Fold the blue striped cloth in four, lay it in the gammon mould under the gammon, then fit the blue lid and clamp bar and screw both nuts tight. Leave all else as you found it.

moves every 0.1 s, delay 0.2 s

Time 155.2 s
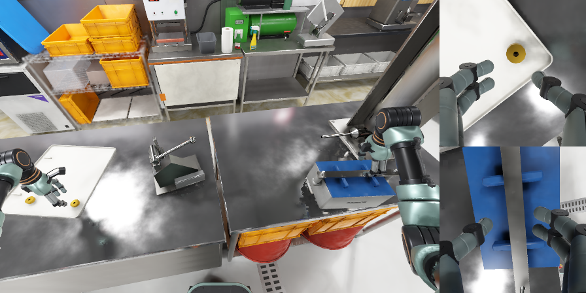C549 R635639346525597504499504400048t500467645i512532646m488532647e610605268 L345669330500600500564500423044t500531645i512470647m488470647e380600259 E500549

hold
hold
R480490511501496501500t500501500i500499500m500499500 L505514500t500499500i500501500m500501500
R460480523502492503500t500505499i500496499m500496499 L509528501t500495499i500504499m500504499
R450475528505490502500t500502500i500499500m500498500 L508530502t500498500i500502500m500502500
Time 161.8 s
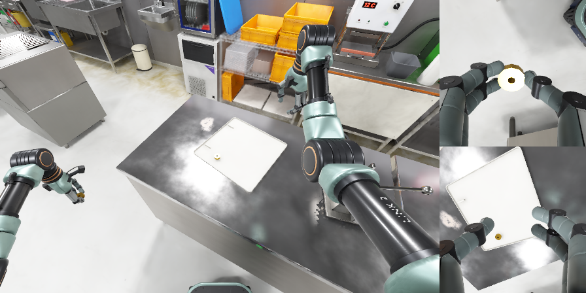C549 R563603389500599517549514414044t500469646i512530647m488530647e562582307 L362669330501600500564500423022t500520645i512482646m488480647e384605253 E500549

B520544544
B516534535
B511523524
B505510512
hold
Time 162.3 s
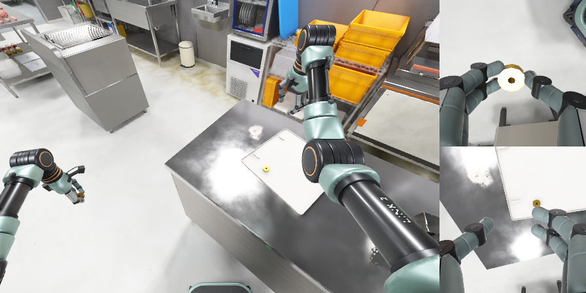C549 R563603388501599517549514414044t500469646i512530647m488530647e563582308 L363670330501600500564499423022t500520645i512482646m488480647e384605252 E500549

hold
hold
hold
hold
hold
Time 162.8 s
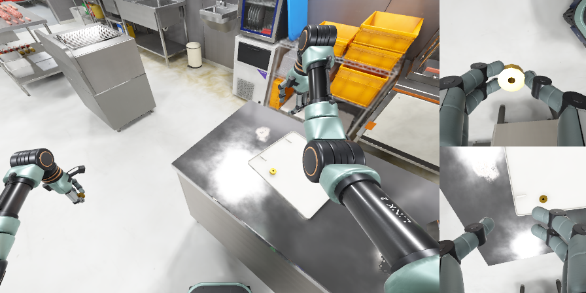C549 R563603389500599517549515414044t500469646i512530647m488530647e560582309 L361668331500600500564500423022t500520645i512482646m488480647e381605254 E500549

hold
hold
hold
R503524491498500500500
R502550483496500500500 Li500507498m500510497
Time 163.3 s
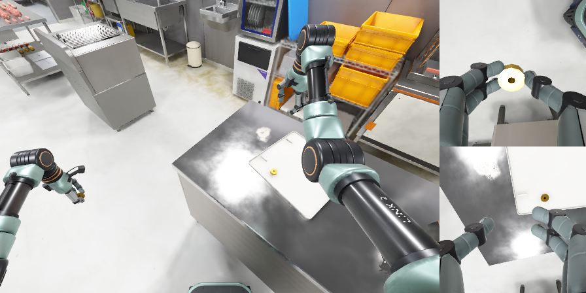C549 R563603389500599517549515414044t500469646i512530647m488530647e562582308 L362669331500600500564500423022t500520645i512482646m488480647e383605253 E500549

R503562480495500500500
R504560480496500500500
R504560479496500500500
R504561478496501500500
R504561479495501501500
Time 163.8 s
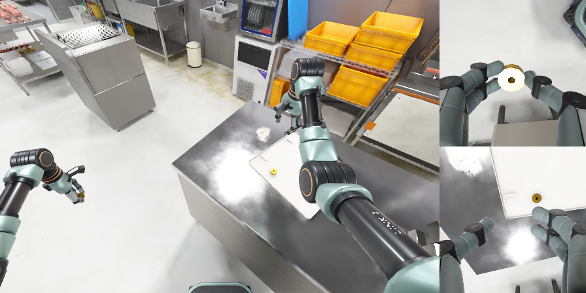C549 R564626382500599511549509413044t500469646i512530647m488530647e562596300 L362669331500600500564500423022t500520645i512482646m488480647e383605253 E500549

R504559480495500501500
R504559481496500500500
R503556481496500500500
R502535487
hold
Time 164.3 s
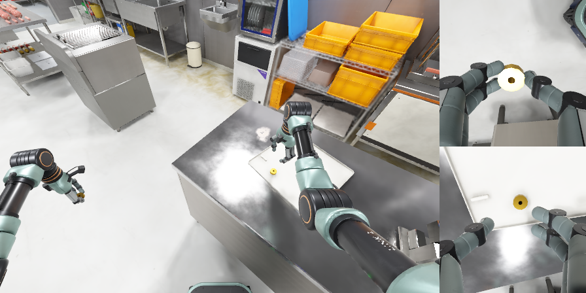C549 R565659371500600502548502412044t500469646i512530647m488530647e563609290 L361669331500600500564500423022t500520645i512482646m488480647e383605254 E500549

hold
R501498499
hold
hold
R501499500
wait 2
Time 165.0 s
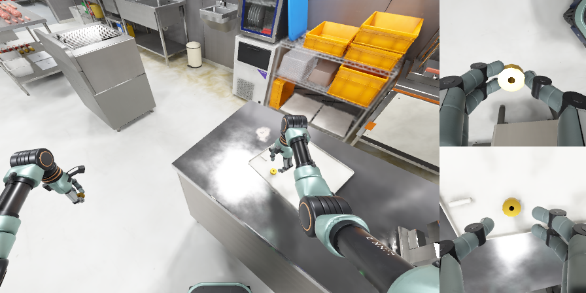C549 R565668368500600500548500412044t500469646i512530647m488530647e563611288 L361669331500600500564500423022t500520645i512482646m488480647e383605254 E500549

R500499499
hold
hold
R500515499t500503499i500498499m500498499 L524489510500488500500
R499529499t500506499i500495499m500495499 L547479520500476500500
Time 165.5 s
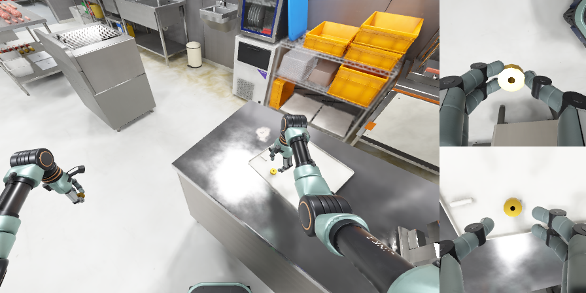C549 R565668369500600500548500412044t500469646i512530647m488530647e563611289 L361669331500600500564500423022t500520645i512482646m488480647e383605254 E500549

R500529500t500502500i500498500m500498500 L557474525500471500500
R501521500t500505499i500495499m500495499 L556474525500471500500
R500517499t500498500i500501500m500501500 L557475526500470500500
R500514498t500503500i500497500m500497500 L556475525500470500500
R500508499t500503501i500497501m500497501 L556475524503470500500
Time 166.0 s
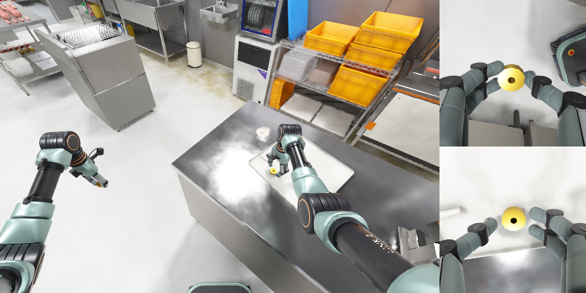C549 R564680369500600500548500412035t500474645i512526646m488526646e562610289 L385659342500600500591500458022t500520645i512482646m488480647e393611261 E500549

L556475524505471501500
Rt500504500i500496500m500496500 L555476523506472500500
Rt500505500i500495500m500495500 L555475524507471498500
Rt500505500i500495500m500495500 L554476524508471497500
Rt500499500i500495500m500500501 L555476524507471496500
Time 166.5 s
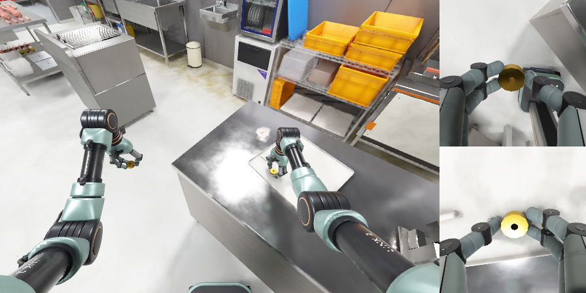C549 R564684369500600500548500412028t500478645i512523647m488522647e562609290 L415646356499600508599500511022t500520645i512482646m488480647e416617276 E500549

Rt500499500i500495500m500501500 L554476524505471495500
Rt500504499i500499499m500497499 L555475525502471494500
Rt500509497i500497498m500494498 L555475525498471495500
Rt500513496i500495498m500491498 L554476525494472495500
Rt500512496i500493498m500491498 L548479522492475497500
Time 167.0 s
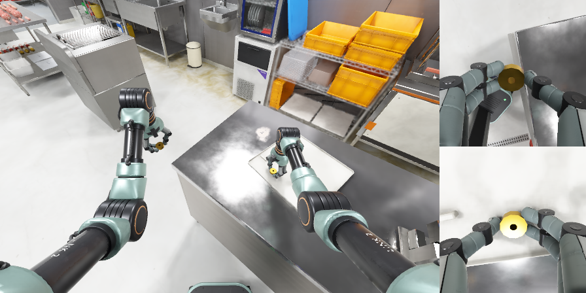C549 R564684369500600500548500412023t500479645i512519646m488521647e562609290 L447632371500599514575491565022t500520645i512482646m488480647e446609291 E500549

L541481519491478499500
R500499498m500490497 L534483516492481500500
L519490508496489500500
R500496498 L506496501
R500486498
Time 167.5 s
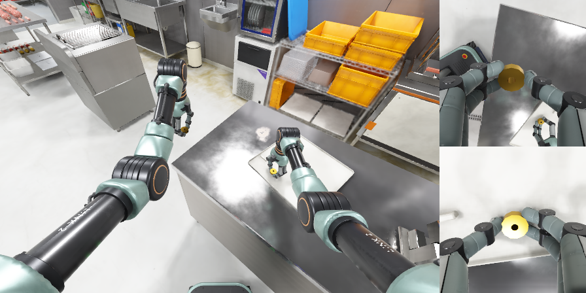C549 R564684369500600500548500412022t500481645i512518646m488521646e561609290 L467624380499600500548500588022t500520645i512482646m488480647e456590303 E500549

R499473499
R497462500500498500500
R496460501500493499500
R495469502500482499500
R495481502500473499500
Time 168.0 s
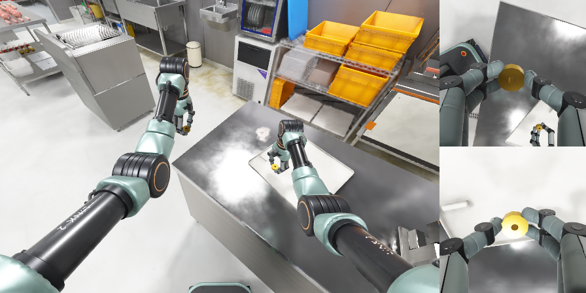C549 R564672369500600500550501414022t500481645i512518646m488521646e562611288 L467624380500600500547500588022t500520645i512482646m488480647e456589304 E500549

R495486502500469498500
R494487503500467498500
R494486503500468499500
R494486502500468499500 L500498498
R493487503501468498500
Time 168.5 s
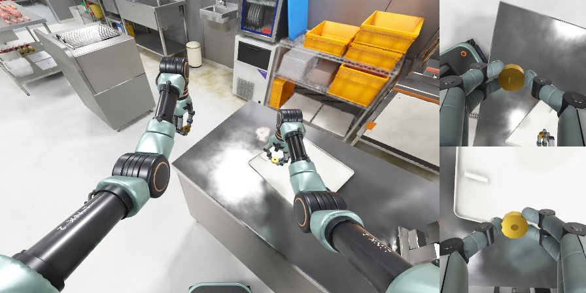C549 R561662371502600501589499455022t500481645i512518646m488521646e559609290 L467624380500600500547500588022t500520645i512482646m488480647e456589303 E500549

R493487503501468498500
R493487503500468499500
R493486503500468499500
R493486503501468498500
R494487502501468498500
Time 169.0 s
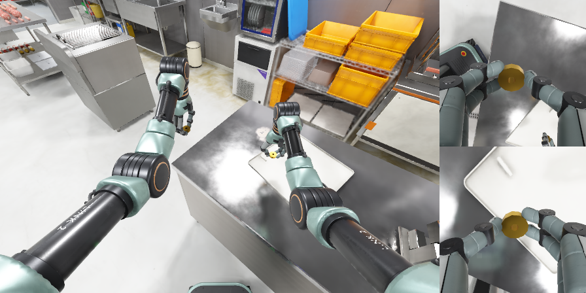C549 R557656373503600503600497507022t500481645i512518646m488521646e557608292 L467624380500600500547500588022t500520645i512482646m488480647e456589304 E500549

R494487502500468499500
R494486503500468499500
R493486503500468498500
R493486503501468498500
R493487503501468499500
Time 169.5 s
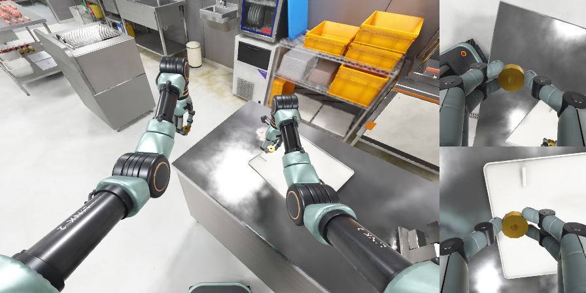C549 R554650376503600506578494562022t500481645i512518646m488521646e555606293 L467624380500600500547500588022t500520645i512482646m488480647e456589304 E500549

R494487503500468499500
R494487503500468498500
R494486503500467498500
R493486503500467499500
R493486503501468499500
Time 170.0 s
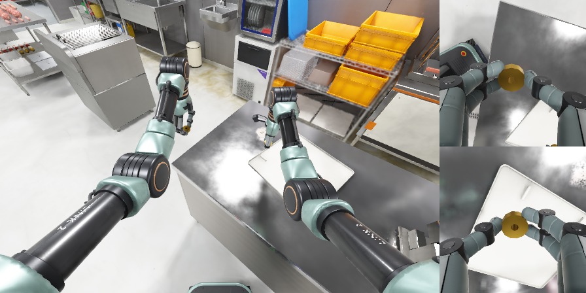C549 R550643378502600508524492597022t500481645i512518646m488521646e552603296 L467624380500600500547500588022t500520645i512482646m488480647e456589304 E500549

R494487503501468498500
R494487503500468497500
R493487503500469496500
R493486502501468496500
R493486502501468496500
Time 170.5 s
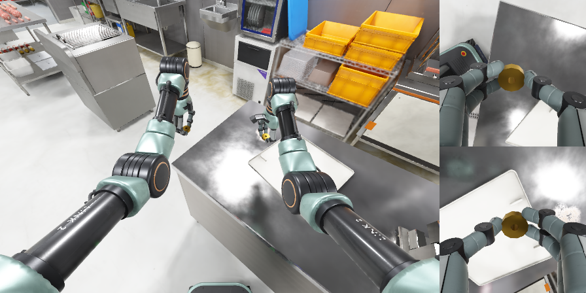C549 R547637381500600509471492595022t500481645i512518646m488521646e551600298 L467624380500600500547500588022t500520645i512482646m488480647e456589304 E500549

R494486503500468495500
R493487503500468495500
R493487503501468496500
R493487503501469496500
R494486502500468495500
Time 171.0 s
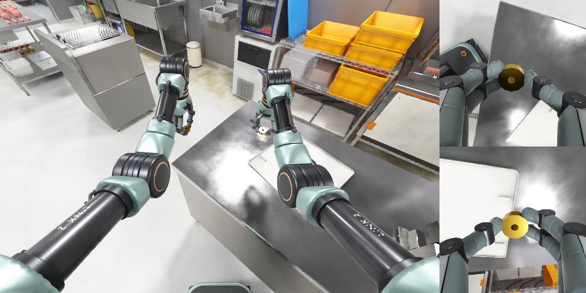C549 R544630383503599510422496562022t500481645i512518646m488521646e548596300 L467624380500600500547500588022t500520645i512482646m488480647e457589303 E500549

R494486502500468495500
R494486503501468496500
R493487503500468496500
R494488502500471496500
R497492500500483498500
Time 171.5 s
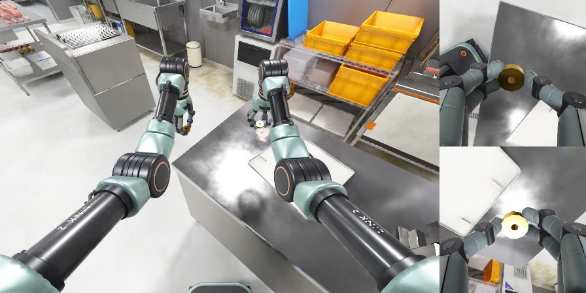C549 R541624385504599513400503507022t500481645i512518646m488521646e546592302 L467624380500600500547500588022t500520645i512482646m488480647e457589303 E500549

hold
hold
R500499498501500500500
hold
R500499498500500500500 L499499498
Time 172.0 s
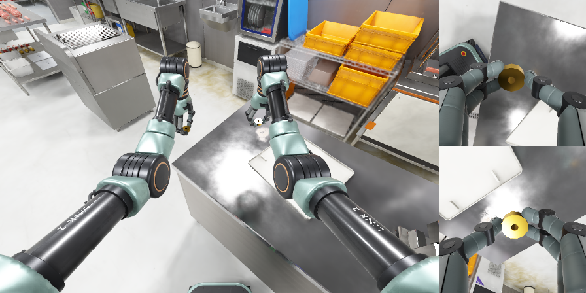C549 R539622386503599514401505486022t500481645i512518646m488521646e545590303 L467624380500600500547500588022t500520645i512482646m488480647e457589303 E500549

R500498499 L498499497
hold
hold
R500498498500498500500
R498494500500487498500
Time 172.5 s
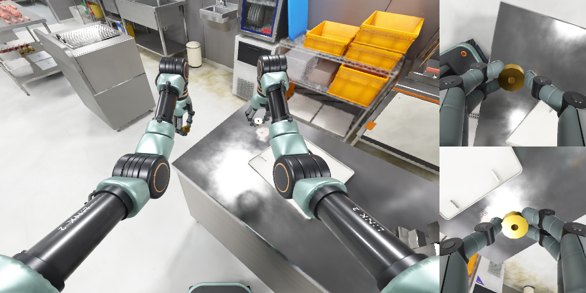C549 R539622386503599514401505486022t500481645i512518646m488521646e545590303 L467624379500600500547500588022t500520645i512482646m488480647e456589303 E500549

R495489502501475496500
R493486502501468496500
R493486502500468496500
R493486502500468496500
R493486503501468496500
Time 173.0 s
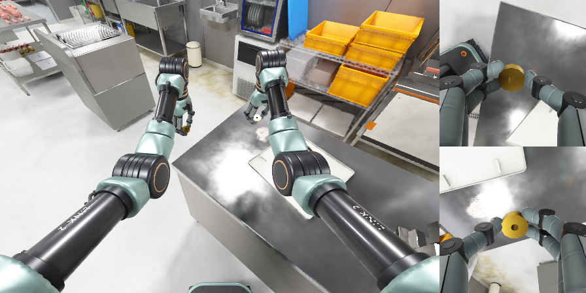C549 R537618388503599515413510452022t500481645i512518646m488521646e544588304 L467624379500600500547500588022t500520645i512482646m488480647e456589303 E500549

R494487503501468496500
R494487503501468495500
R494486502501468495500
R494487502500471496500
R497491501500482498500
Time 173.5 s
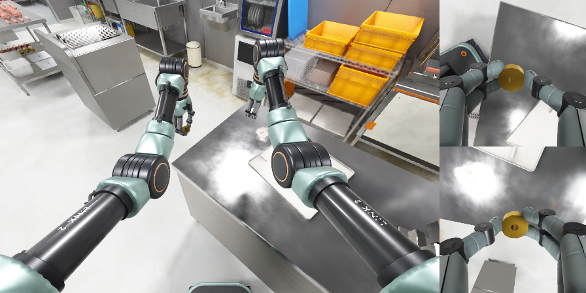C549 R534611390501598517456516412022t500481645i512518646m488521646e543583306 L467624379500600500547500588022t500520645i512482646m488480647e456589303 E500549

R499496499500493499500
hold
hold
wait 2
R500499497
R499499497
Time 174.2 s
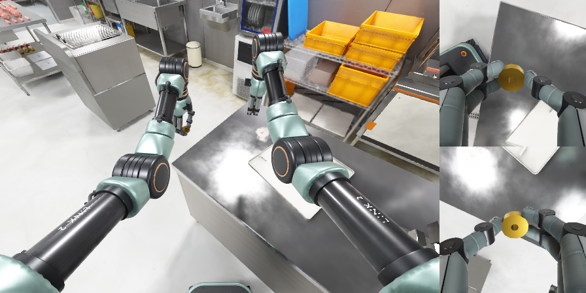C549 R533609391500599517477517404022t500481645i512518646m488521646e543580307 L467624379500600500547500588022t500520645i512482646m488480647e456589303 E500549

R499499497
hold
hold
B499499499
B496495497
B490488494
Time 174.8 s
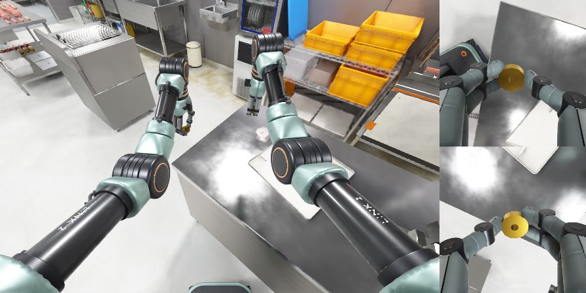C549 R532609391500599517477517404022t500481645i512518646m488521646e543580307 L467624379500600500547500588022t500520645i512482646m488480647e457589303 E500549

Lt500490497i500506499m500511496 B485481490
B480475486
B475470483
B471464481
B468460479
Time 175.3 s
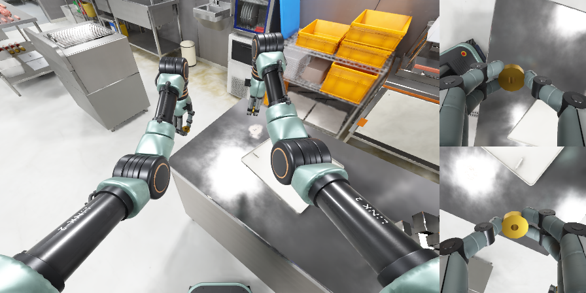C549 R533609390501599517477517404022t500481645i512518646m488521646e544580306 L467624379500600500547500588022t500520645i512482647m488480646e458589302 E500549

B464456476
B460452473
B458450472
B456447470
B455447470
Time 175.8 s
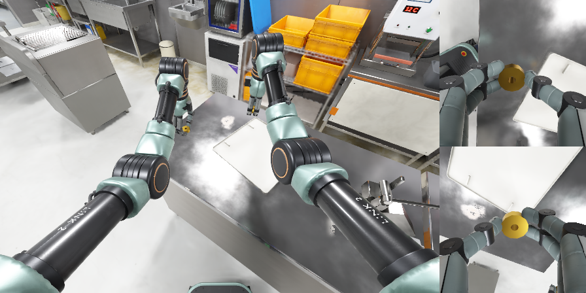C549 R532609390500599517477517404022t500481645i512518646m488521646e547580303 L467624379500600500547500588022t500520646i512482647m488480646e461589300 E500549

B454446470
B453445469
B454445469
L500498498 B456447470
B457448471
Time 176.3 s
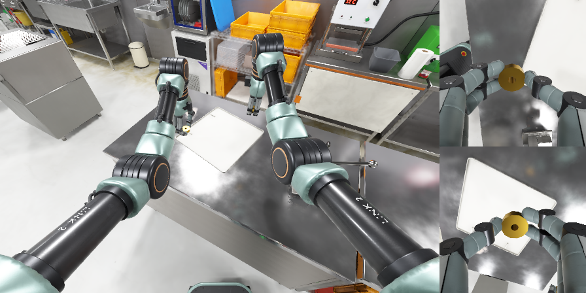C549 R532609391500599517477517404022t500481645i512518646m488521646e543580306 L467624379500600500547500588022t500520646i512482647m488480646e457589303 E500549

B460452473
B463455475
B466459478
B470463480
B474469482
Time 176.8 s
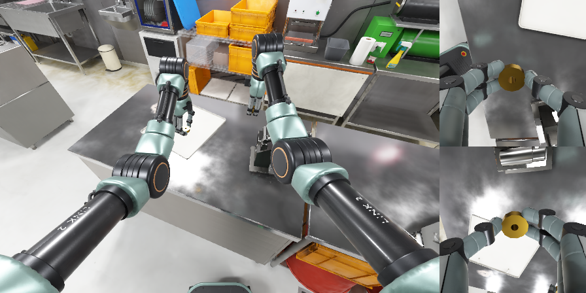C549 R532609391500598517477517404022t500481645i512518646m488521646e542580307 L467624380499600501547500588022t500520646i512482647m488480646e455589304 E500549

B479474485
B483479489
B488485492
B494493496
B498496498
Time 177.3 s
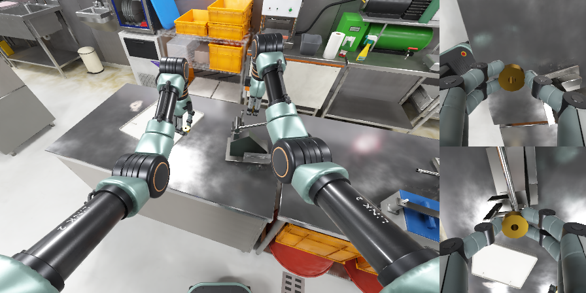C549 R532609391500598517477517404022t500481645i512518646m488521646e543580307 L467624380499600501547500588022t500520646i512482647m488480646e456589304 E500549

B499494497
B497487494
B494478491
B492470487
L508496495500500501500 B490463484
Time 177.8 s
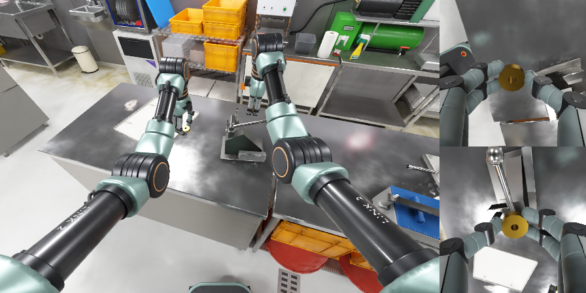C549 R533609391501599517477517404022t500481645i512518646m488521646e545580306 L467624380500600500547500588022t500520646i512482647m488480646e459589303 E500549

Lt500489496i500507497m500509497 B488456480
B486450478
B485446476
B483441474
B482438472
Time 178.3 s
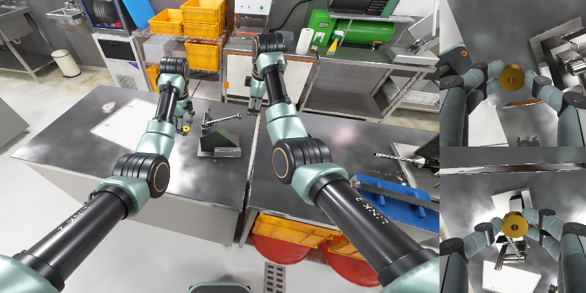C549 R532609391500599517477517404022t500481645i512518646m488521646e543580307 L467624379500600500547500588022t500520646i512482646m488480646e456589303 E500549

B481434470
Rt500510497i500492497 B481433470
B480430469
B480430469
B480431469
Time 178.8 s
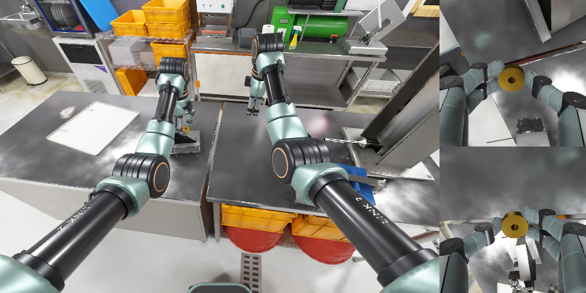C549 R532609391500599517477517404022t500481645i512518646m488521646e548580305 L467624379500600500547500588022t500520645i512482646m488480646e461589303 E500549

B481434470
B481434470
B482438472
B484443475
B485447476
